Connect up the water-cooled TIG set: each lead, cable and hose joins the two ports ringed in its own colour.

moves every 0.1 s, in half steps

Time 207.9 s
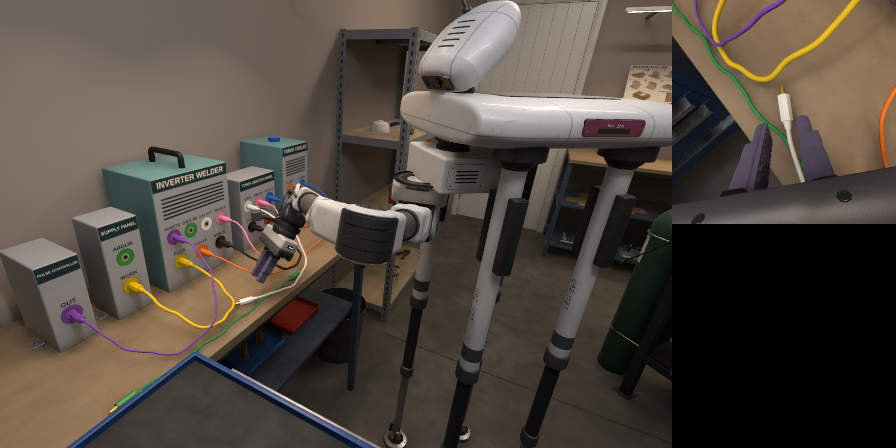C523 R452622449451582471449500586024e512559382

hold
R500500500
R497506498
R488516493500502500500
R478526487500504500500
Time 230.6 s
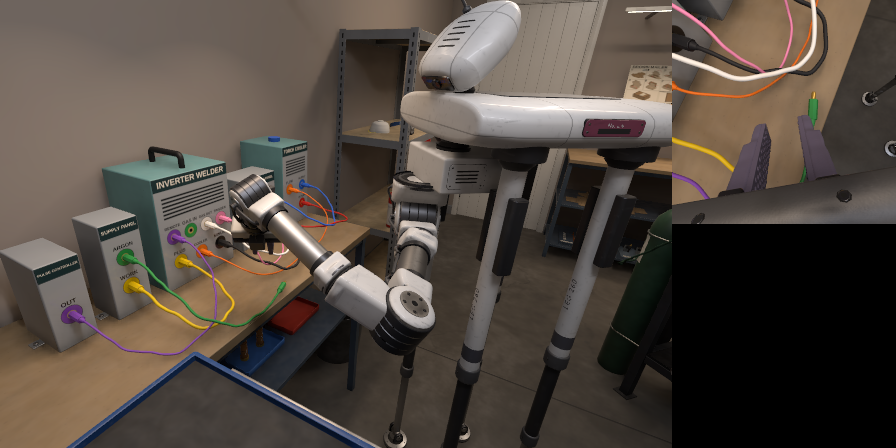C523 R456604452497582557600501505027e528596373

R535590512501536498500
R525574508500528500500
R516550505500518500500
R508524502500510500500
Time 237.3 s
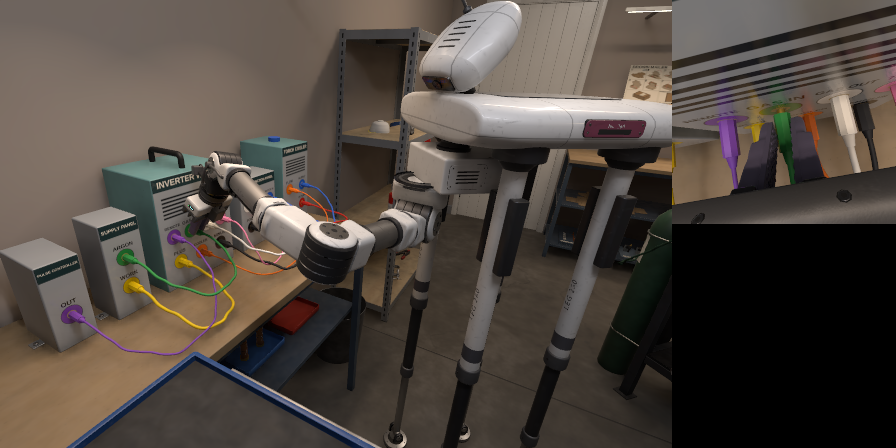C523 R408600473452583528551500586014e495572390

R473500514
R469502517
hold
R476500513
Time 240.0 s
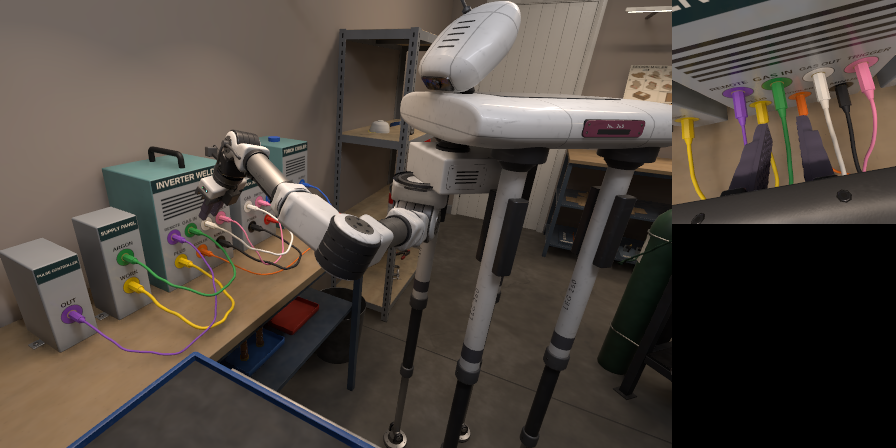C523 R419587468450582528550501586024e506566383

R581450465e562494467
R580450466
R575454468
R558464476
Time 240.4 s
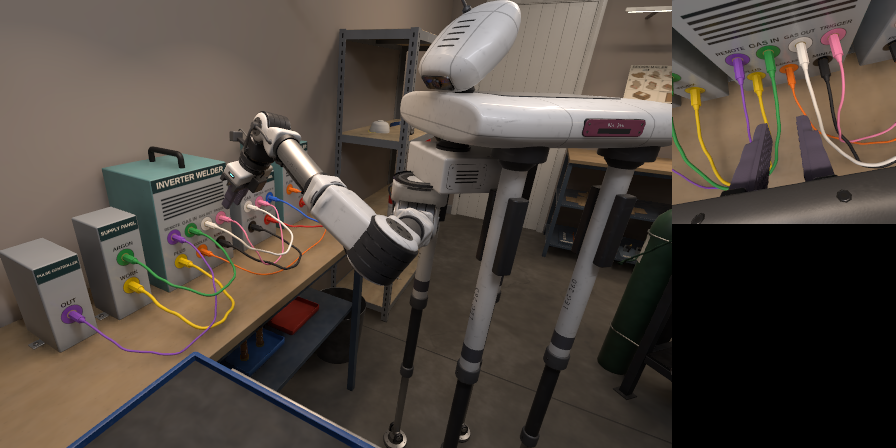C523 R438575459450582528550501586024e519564377

R538476483
R518490492
hold
hold
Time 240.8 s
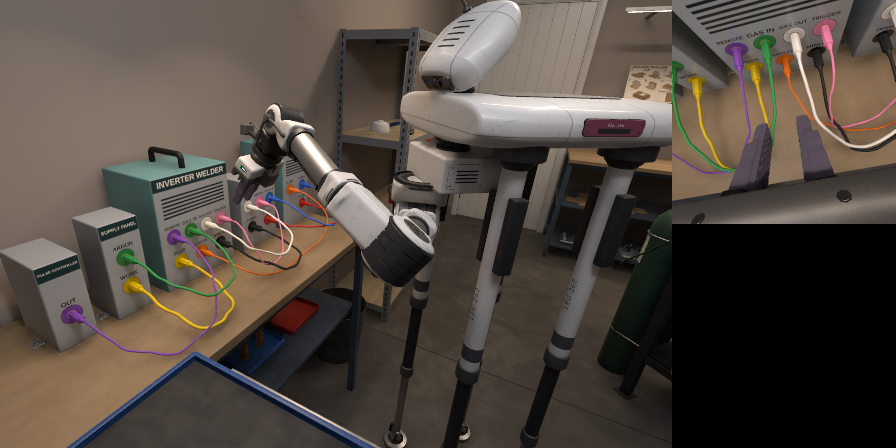C523 R443572457450582528550501586024e523563376

hold
hold
hold
hold
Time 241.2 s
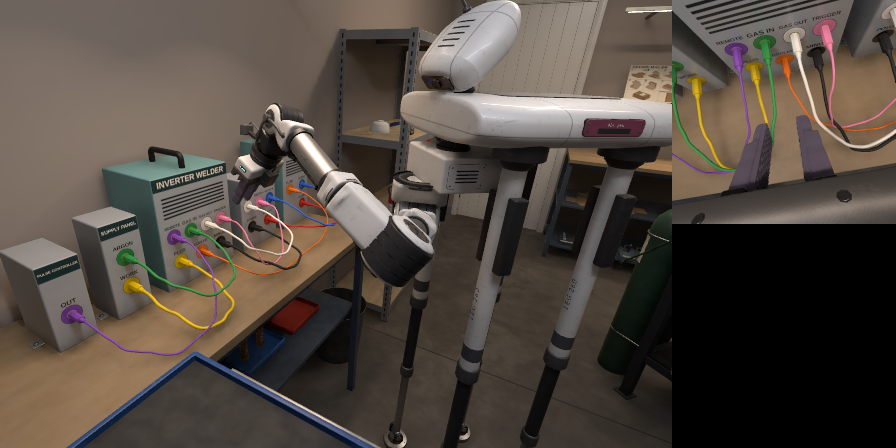C523 R443572457450582528550500586024e523563376

hold
hold
hold
hold
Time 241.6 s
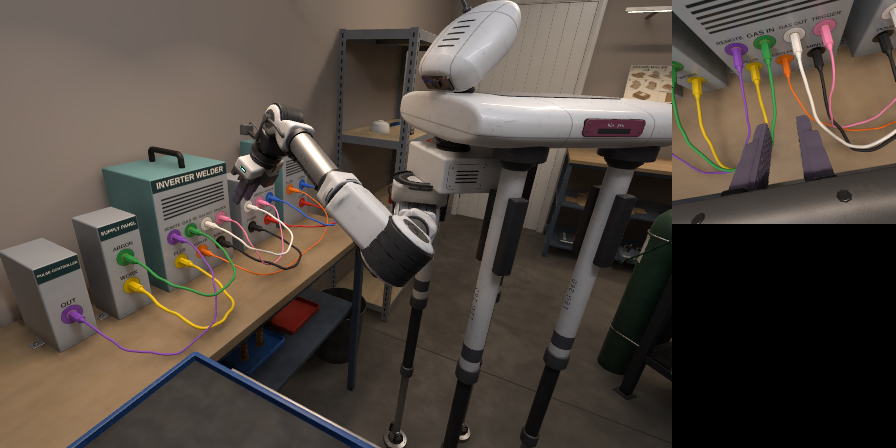C523 R443572457450582528550500586024e523563376

done
